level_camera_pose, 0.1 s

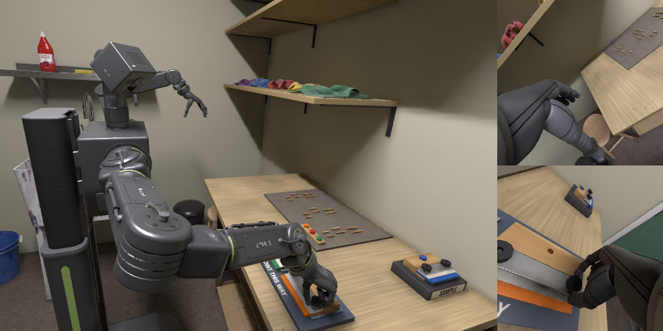R 197 503 513, 0 100 -1, 100 0 5, 19, tips 9 17 105, 17 58 106, 6 37 61, -8 34 54, -18 33 49. L -253 187 1323, 0 100 0, -92 0 -39, 81, tips 13 10 103, 18 -89 104, 3 -90 105, -11 -90 102, -24 -88 86. Base. Camera 559, 2 31 95, 100 -6 0
R549626378500600499600500505019t500500500i500500500m500500500r500500500l500500500 L437547581500600500408500461081t500500500i500500500m500500500r500500500l500500500 B500500500

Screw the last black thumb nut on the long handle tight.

R549626378500600499600500505009t487507500i511494500
